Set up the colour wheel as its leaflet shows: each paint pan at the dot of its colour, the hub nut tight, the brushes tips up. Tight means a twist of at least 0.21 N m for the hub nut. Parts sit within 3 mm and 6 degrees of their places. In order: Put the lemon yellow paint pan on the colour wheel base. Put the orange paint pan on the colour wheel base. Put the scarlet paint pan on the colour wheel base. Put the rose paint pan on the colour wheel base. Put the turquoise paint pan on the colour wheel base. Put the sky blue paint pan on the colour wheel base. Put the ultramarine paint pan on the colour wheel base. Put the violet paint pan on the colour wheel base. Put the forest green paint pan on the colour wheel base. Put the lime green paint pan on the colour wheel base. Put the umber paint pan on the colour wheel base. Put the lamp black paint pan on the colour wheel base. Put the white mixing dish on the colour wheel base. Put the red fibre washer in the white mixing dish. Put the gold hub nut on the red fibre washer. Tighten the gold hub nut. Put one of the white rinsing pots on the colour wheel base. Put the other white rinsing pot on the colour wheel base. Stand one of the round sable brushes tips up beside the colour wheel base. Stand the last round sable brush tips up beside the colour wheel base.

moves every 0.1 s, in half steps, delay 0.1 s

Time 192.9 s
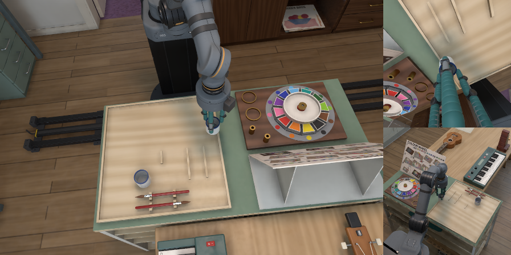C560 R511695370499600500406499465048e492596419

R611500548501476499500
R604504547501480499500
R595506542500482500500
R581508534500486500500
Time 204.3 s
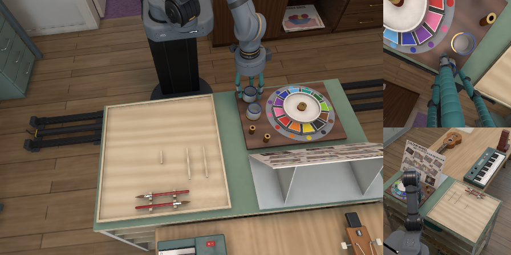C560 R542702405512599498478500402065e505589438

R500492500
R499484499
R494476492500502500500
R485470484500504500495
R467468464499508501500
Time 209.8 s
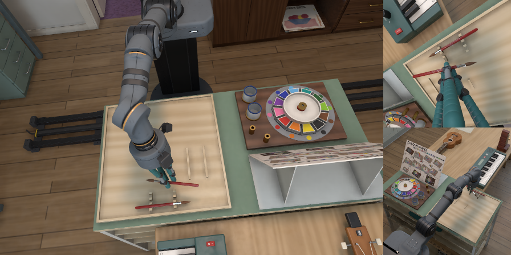C560 R471696319522596481404518480015e458624392

R573476533535558453500
R572480531539558455500
R572478531542556457500
R573478530545552460500
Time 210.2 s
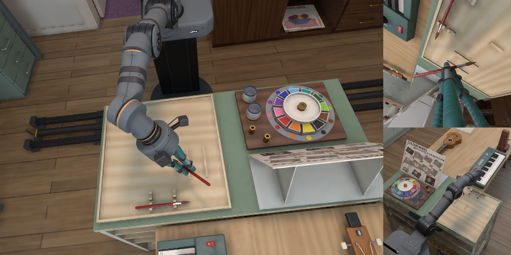C560 R487690326546588490417547530015e458625392

R573478530549550461500
R571478530552548464500
R569478531555546464500
R571478533560542465500
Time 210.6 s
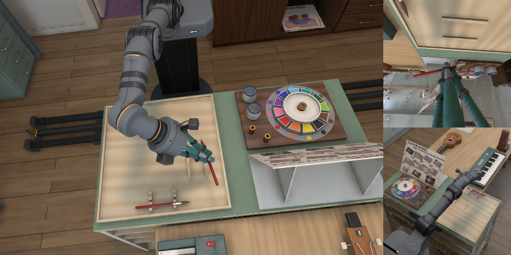C560 R503686333567575499450545574015e459626392

R569480531561540466500
R568480533564536469500
R566480531565534471500
R566480531568528470500
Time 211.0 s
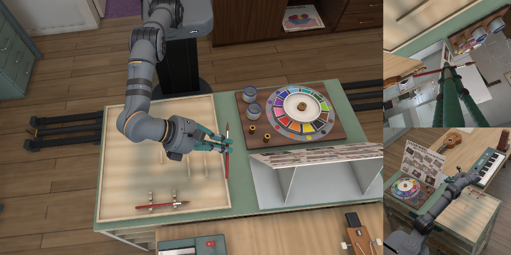C560 R518681340583555507484511598015e462628391

R566482531570524472500
R566482531573520475500
R565484533574518476500
R566490534573514477500
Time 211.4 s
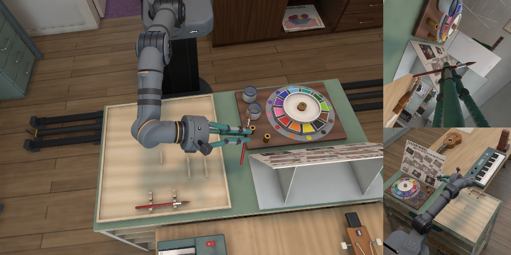C560 R532677347594531514499461592015e467632390

R566498531570510477500
R561506529563504479500
R553512525552502482500
R538512518538500489500
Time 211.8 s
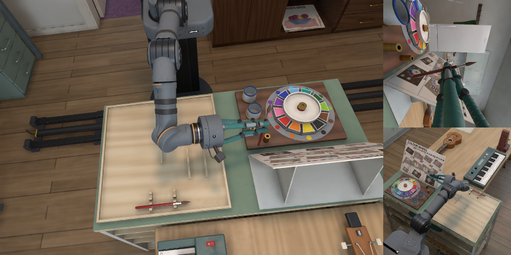C560 R546677353598508518495421562015e474640389

R525510512522500493500
R510504507510500498500
hold
R500500500500500500500
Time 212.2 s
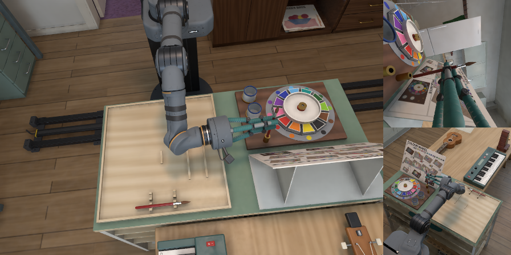C560 R551679356598501518492413549015e476642389

hold
hold
R501502501
R503508503
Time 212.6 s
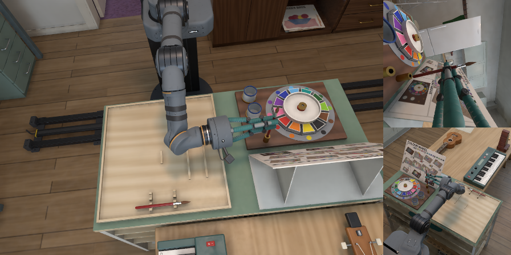C560 R551679356598501518492413549015e476642389

R503516503503500500500
R503524503
R501528501
R500530500
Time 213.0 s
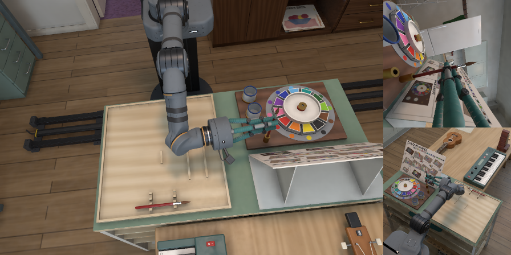C560 R551683356598501518492413548015e476646388

R500530500
R499528501
R499520501
R500512500
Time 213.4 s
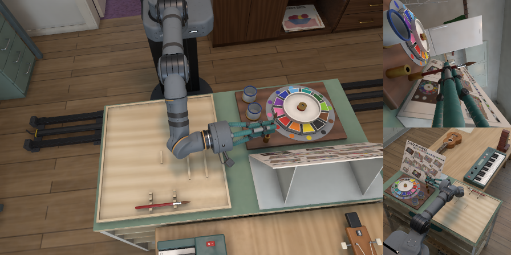C560 R551689357598501518492413548015e476651388

hold
hold
R500502500500500500514
hold
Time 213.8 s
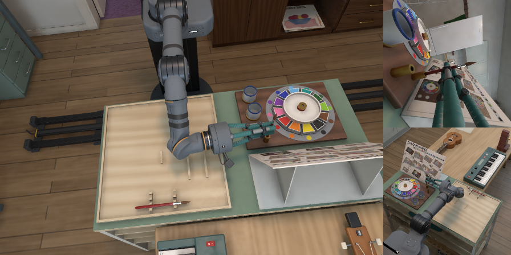C560 R551690356598501518492413548016e476652388

hold
hold
hold
R493500499
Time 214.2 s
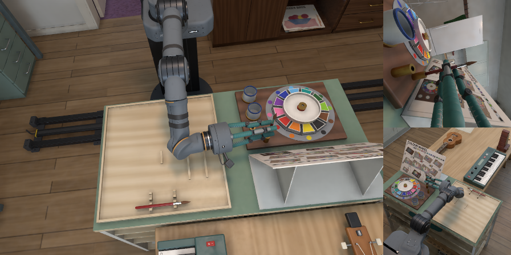C560 R551690357598501518492413548029e476652388

R484500496
R471498493499500501500
R459498489496502504500
R443498480486502512500e468482503
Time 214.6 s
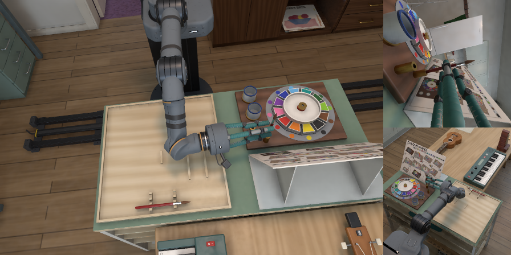C560 R547690355598502518492413549029e472651388

R427498467475502521500
R418502454463502534500
R406506443454502544497
R400512437448498553500
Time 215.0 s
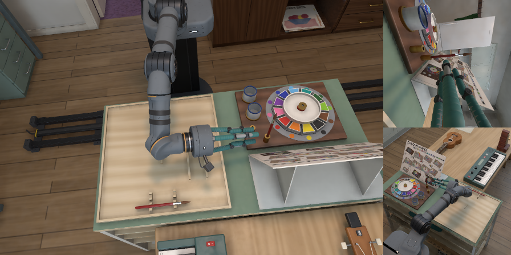C560 R531690347596524514509426566029e463642388

R398516433446496556500
R400518432447492557500
R398520430447490560500
R398522430449488561500
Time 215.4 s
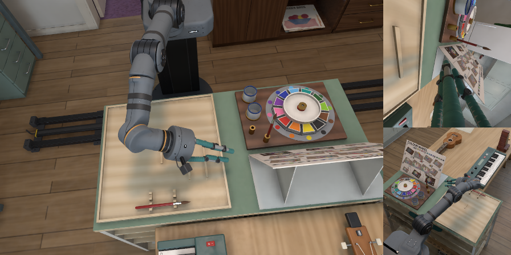C560 R508693333578563500528466590026e458634390

R401520433451484561500
R401520433454482564500
R398520433459480565500
R406522437463480564500
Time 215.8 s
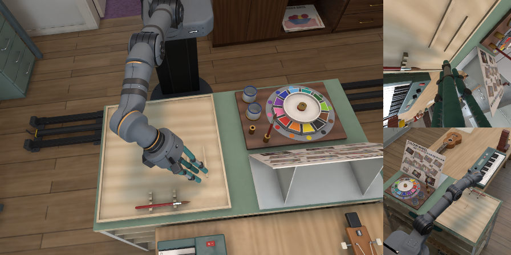C560 R486697318544588481521511597026e460629391

R413524441470482559500
R429524450476486549500
R440522458483488539500
R461518475490492526500
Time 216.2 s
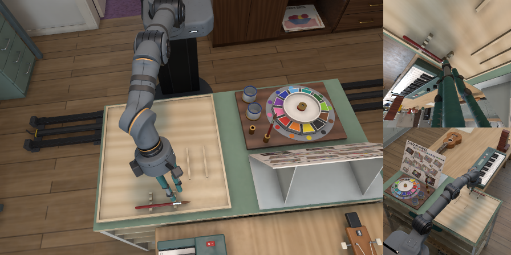C560 R466702305509593464497536593026e464631390

R477514484494496516500
R493508493
hold
R500502500
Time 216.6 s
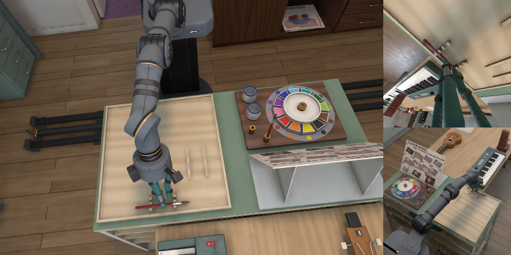C560 R463704303503592462492538592026e465632390

hold
hold
hold
R500510500500500503500
R500520500
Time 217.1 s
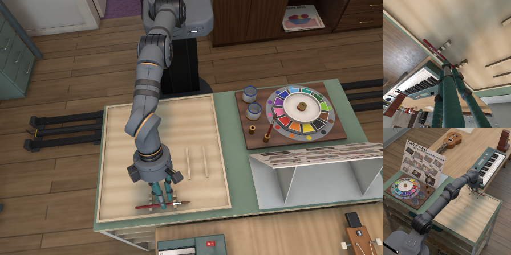C560 R463704303503592462492538592026e465633390

R501532499
R501536499
R500530500
R500524503501498499474
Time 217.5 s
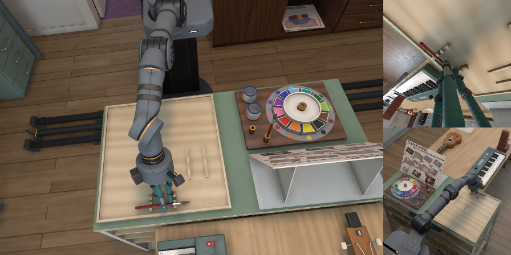C560 R463710304502592462492538592026e466635390

hold
R500500497500500500500
hold
hold
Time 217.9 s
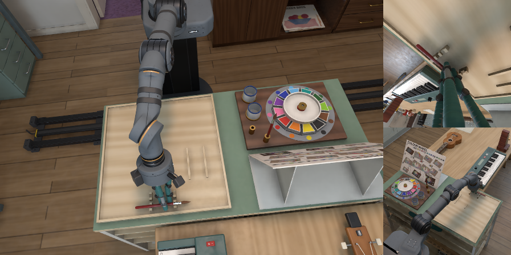C560 R463712303503592462491538592016e465636389

R500500500
hold
hold
hold
R500492500
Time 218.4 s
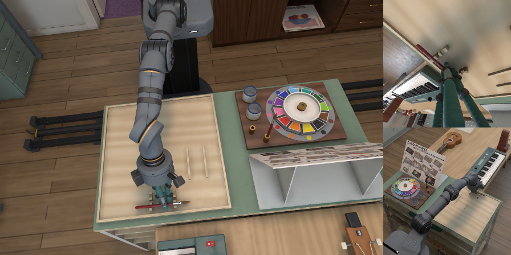C560 R463712303503592462491538592015e466636389

R503484503501500499500
R515470514504498493500
R531460526506496484500
R556452546512492470500e491464513
